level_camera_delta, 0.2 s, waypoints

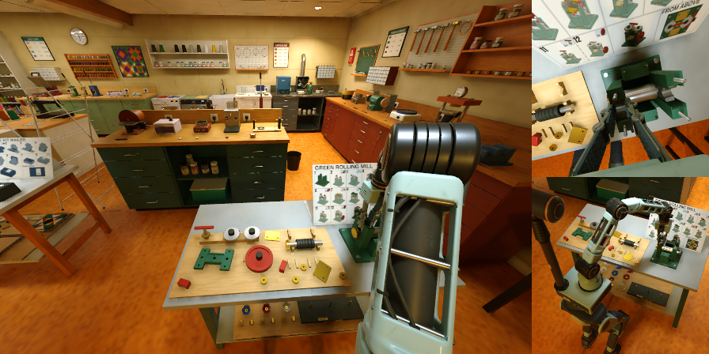R 399 533 505, 1 100 1, 100 -1 6, 20. Base. Camera 678, 0 54 84, 100 0 0

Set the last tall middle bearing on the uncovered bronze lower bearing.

R500514500500500501491 B500500500
